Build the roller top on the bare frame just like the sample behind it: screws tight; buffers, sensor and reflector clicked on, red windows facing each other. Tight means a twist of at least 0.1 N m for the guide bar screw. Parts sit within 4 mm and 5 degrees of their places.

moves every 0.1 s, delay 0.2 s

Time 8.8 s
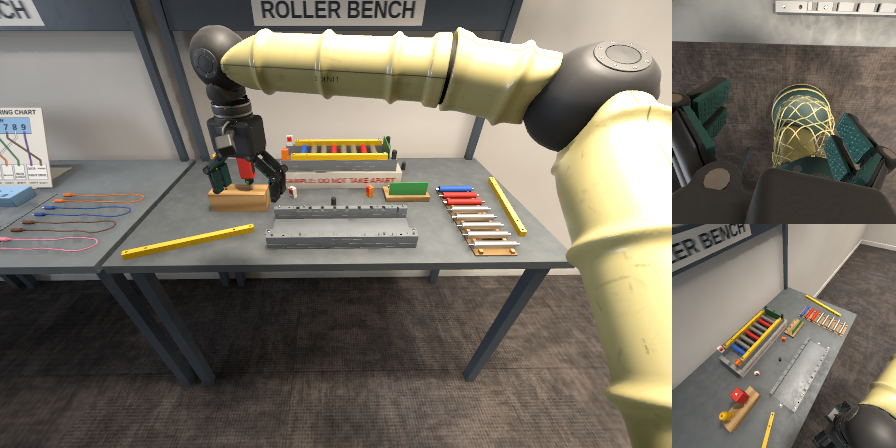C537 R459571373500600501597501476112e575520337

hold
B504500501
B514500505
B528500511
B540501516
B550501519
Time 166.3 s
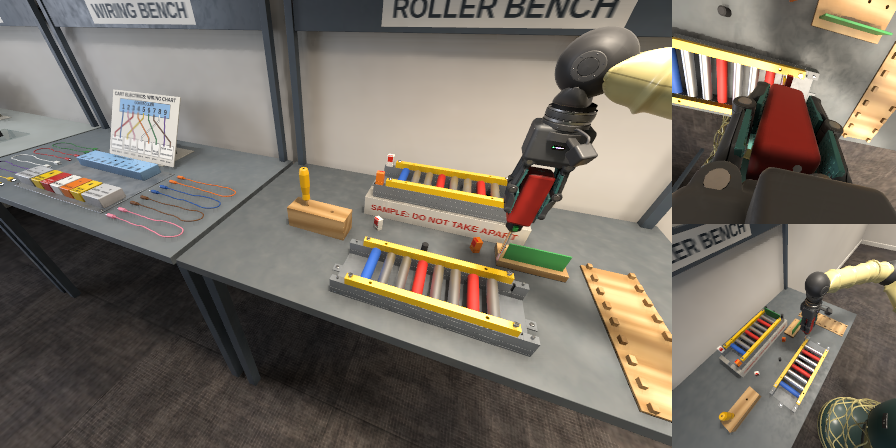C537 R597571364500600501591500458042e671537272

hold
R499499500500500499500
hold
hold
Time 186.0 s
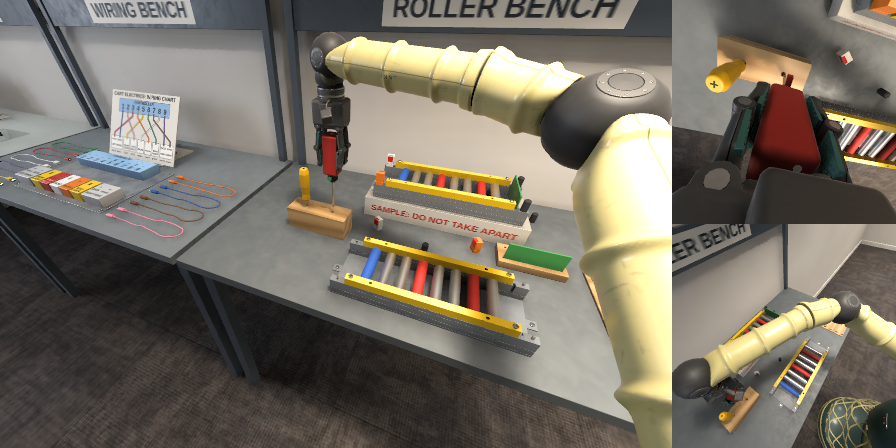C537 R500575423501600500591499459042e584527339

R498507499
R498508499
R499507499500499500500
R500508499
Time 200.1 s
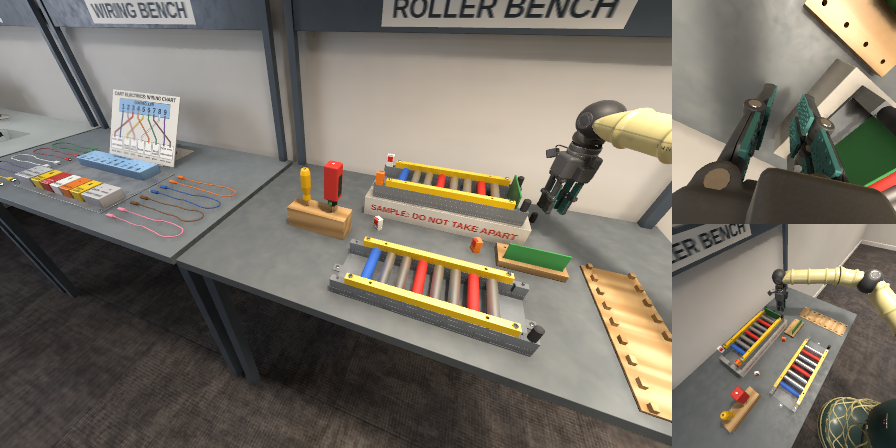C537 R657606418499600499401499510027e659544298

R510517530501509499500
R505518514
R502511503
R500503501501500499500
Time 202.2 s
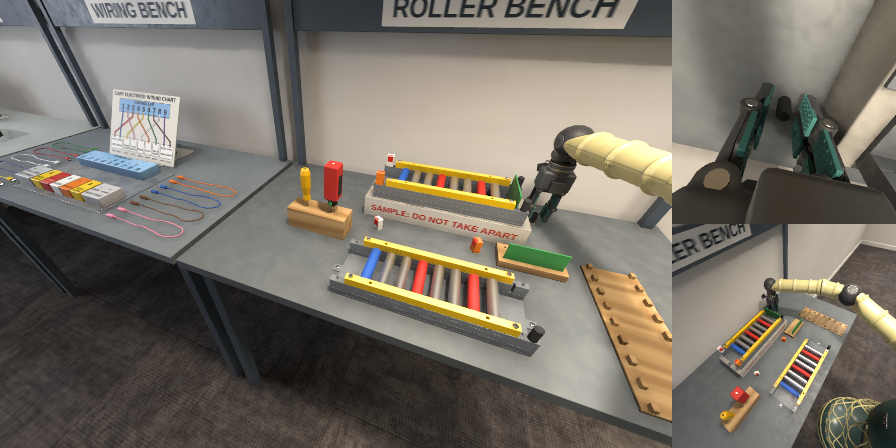C537 R664625435500600500407500537032e647557316

hold
hold
R499498499
R499488499
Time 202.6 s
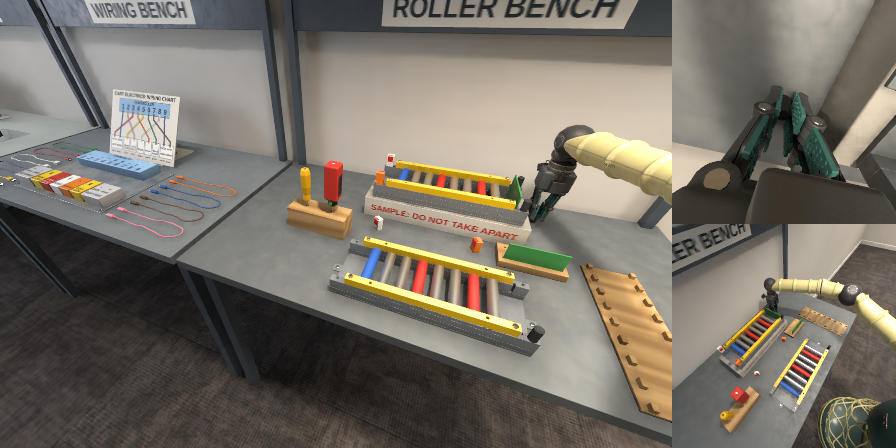C537 R664625435500600500407500537013e647557316

R499475498
R496463490
R493457479
R489461465
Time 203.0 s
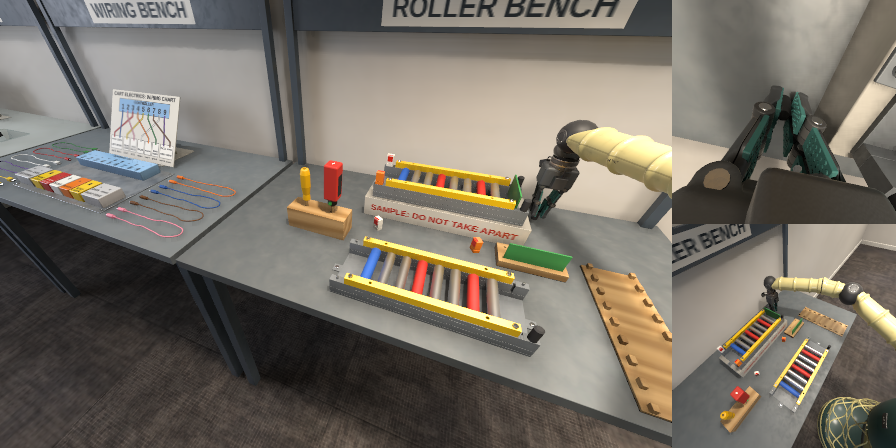C537 R664620434500600500407500537013e647555315

R485472452
R483485444e537486445
R481493442
R477498443
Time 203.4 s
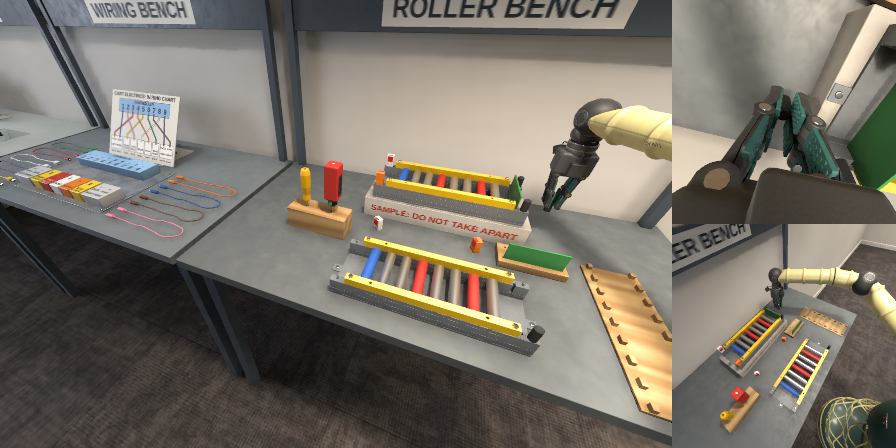C537 R660605420501600501407501537013e657543300

R473500444
R468500447
R463499450
R459499454
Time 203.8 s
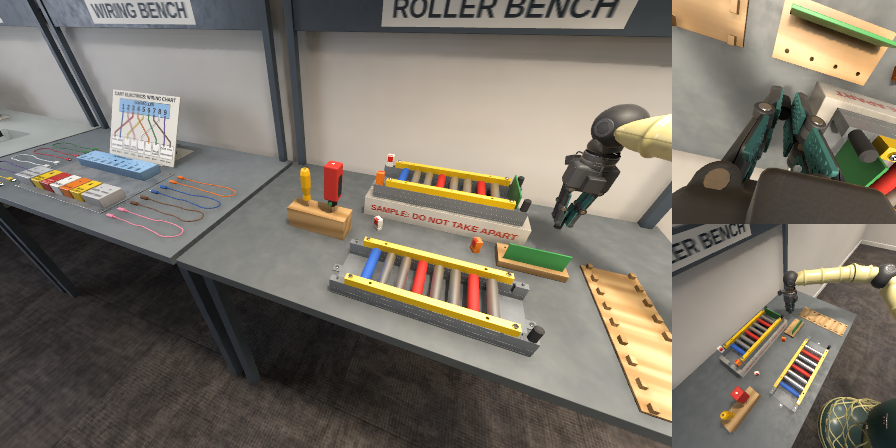C537 R651603396501600501407501537013e670540277

R456500457
R453501460e507501481
R452501462e505501486
R455503466
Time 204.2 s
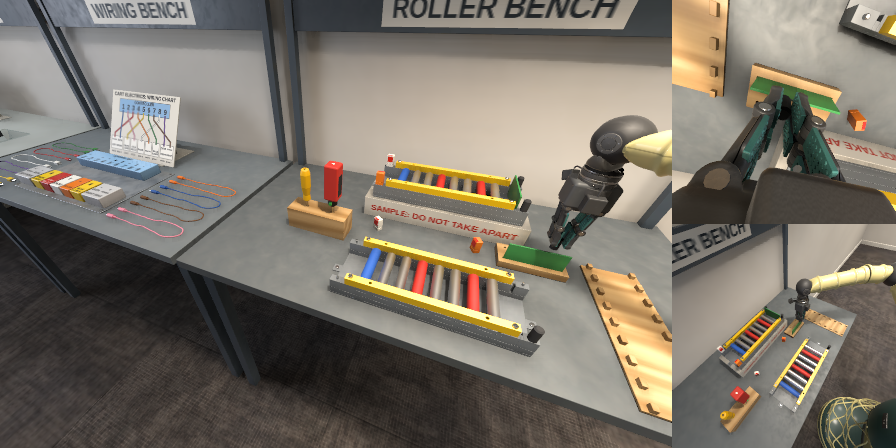C537 R634603376501600501407501537013e676539263

R460506471
R472510480
R484513489
R494509495499500501500
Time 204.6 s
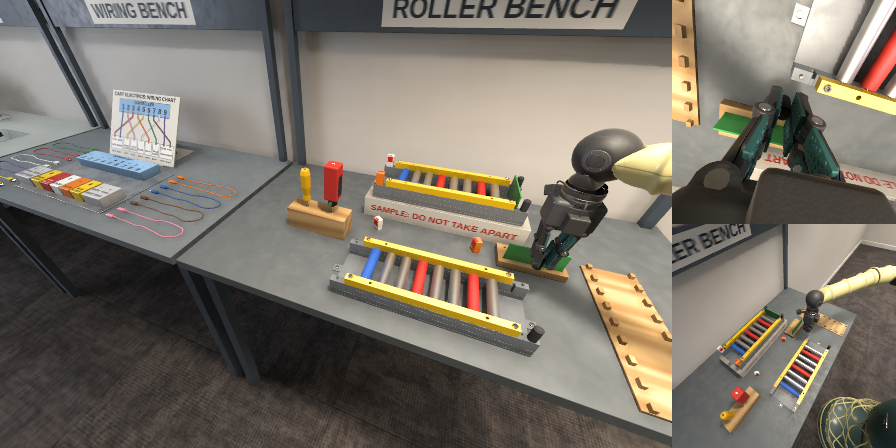C537 R615605362501600501407501537013e677539259

R498504498
hold
hold
R499504500
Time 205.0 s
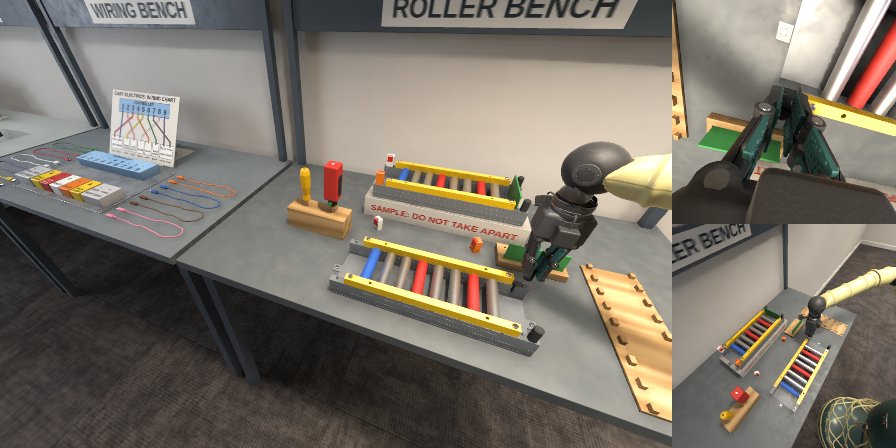C537 R611608358500600500407500537013e677539259

R498509500
R498511500
R499510500
R500510500
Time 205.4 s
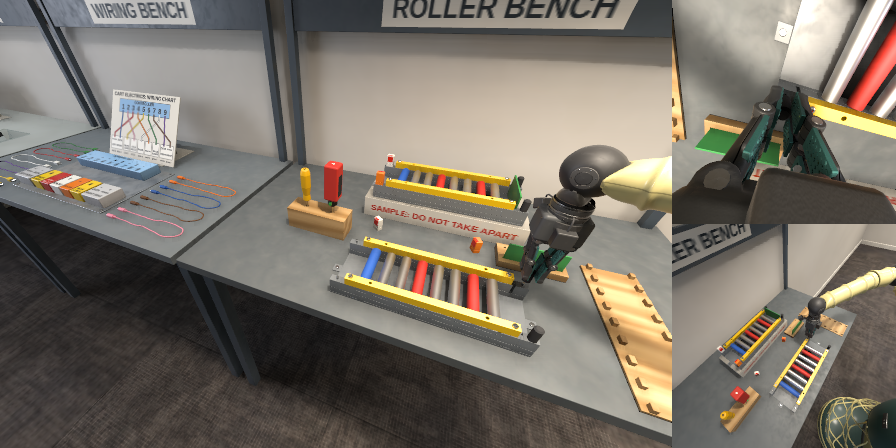C537 R611610358500600500407500537013e677540259

R500511500
R500505500
R499503500
R499502501
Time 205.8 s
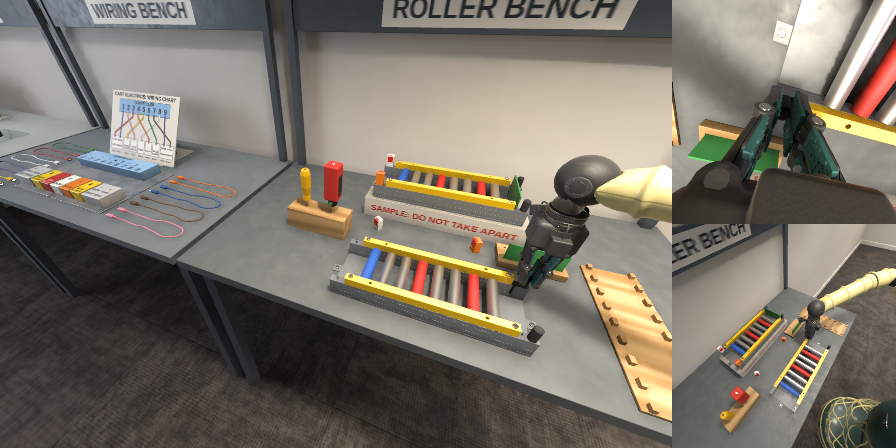C537 R611614358500600500407500537013e678541260

hold
hold
R499500500
hold
hold
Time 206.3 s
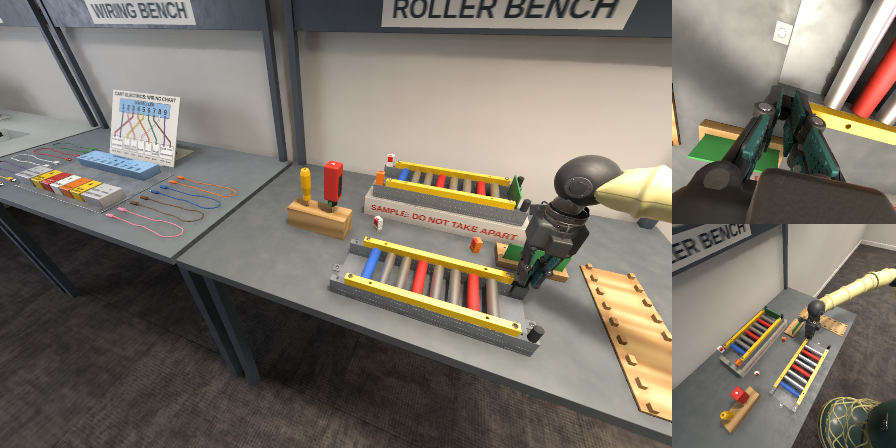C537 R611614358500600500407500537013e678541260

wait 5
R499500500500500500514
R499500500500500500511
hold
R500499500
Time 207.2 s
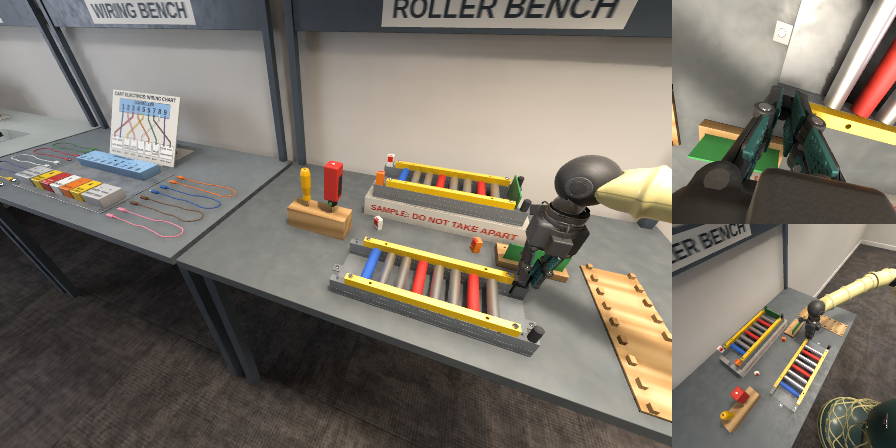C537 R611614358500600500407500537015e678541259

R500496500
R501487503500499500500
R504479506500496500500
R508480510500487500500
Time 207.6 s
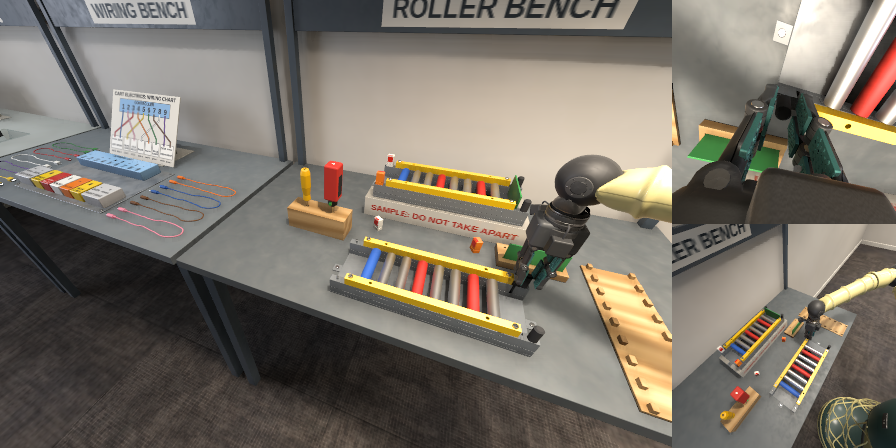C537 R611613358500600500407500537024e678541259

R511487513500477500500
R512494515500471500500
R511497514500470500500
R511497513500470500500
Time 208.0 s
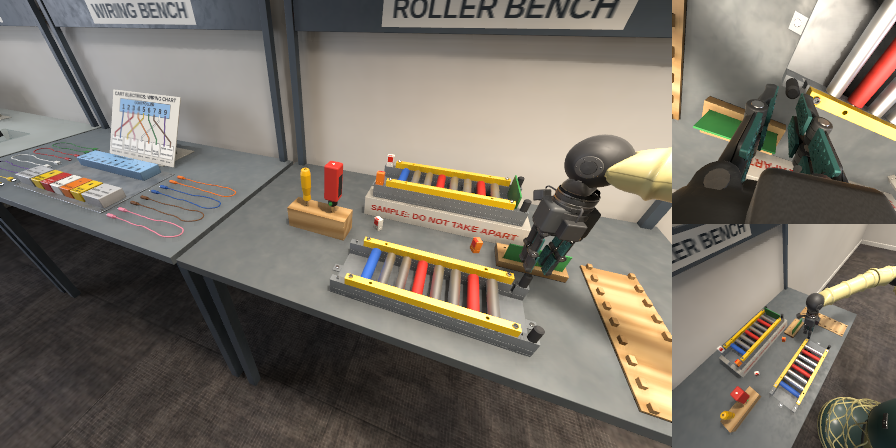C537 R615606362500600500402500519024e677539260

R511498513500469500500
R511500513500469500500e501508506
R511500513500469500500
R511500513501470500500
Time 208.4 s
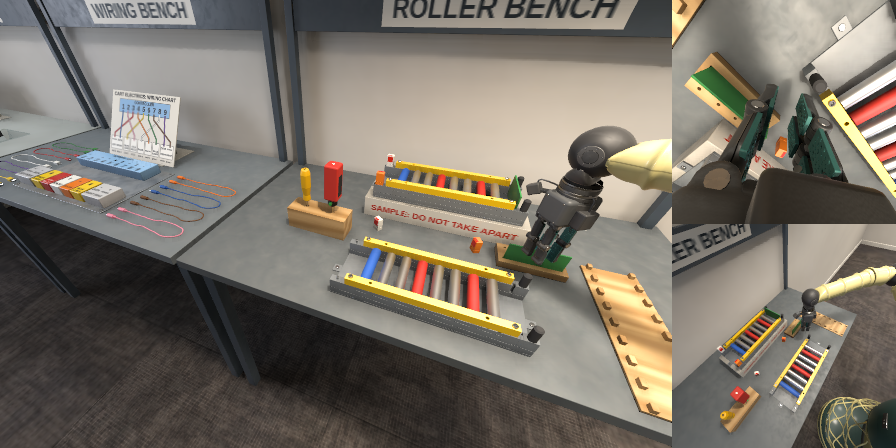C537 R619605368500600500404500473024e676540263

R511500513501470500500
R511500513500469500500
R511501513500470500500
R511502514500472500500
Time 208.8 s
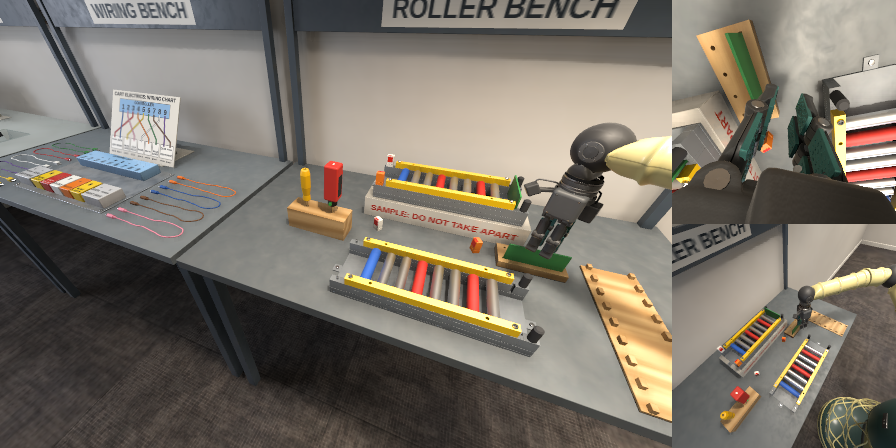C537 R625605374500600500425500433024e676543265

R511503513500475500500
R509509511500484500500
R507513509501493500500
R504509505
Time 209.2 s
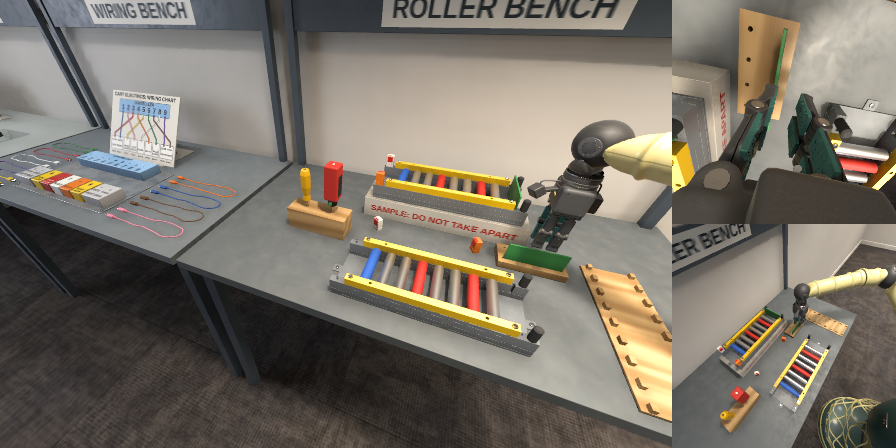C537 R629606380500600499459500409024e675544269

R501502501
hold
hold
R501510499
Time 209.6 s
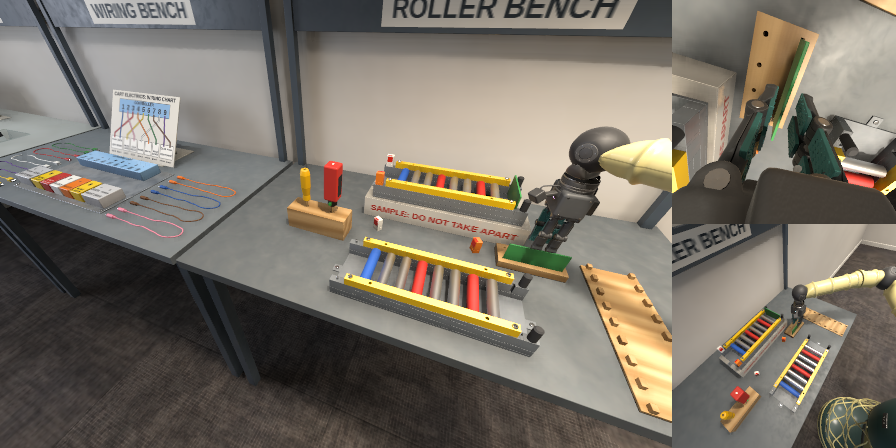C537 R632610382500600500465500406024e675546270

R502521498500501500500
R502523498e503512500
R500518499
R499510499
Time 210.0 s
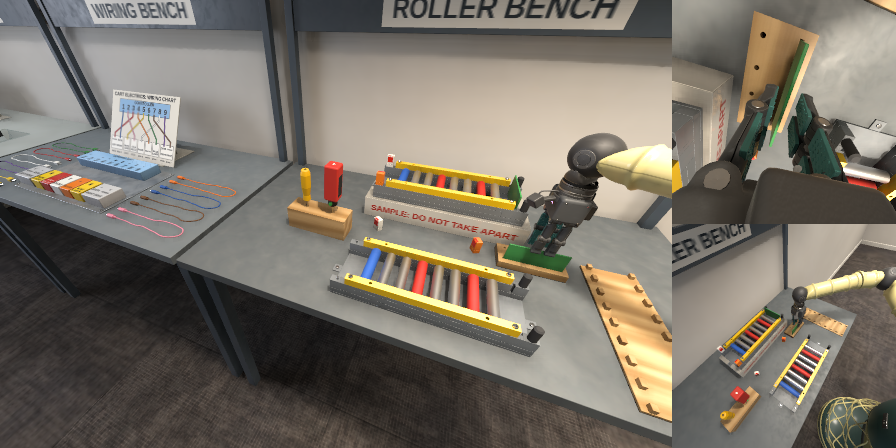C537 R632614382500600500464500407024e676547270

hold
hold
hold
R499500500500500500476
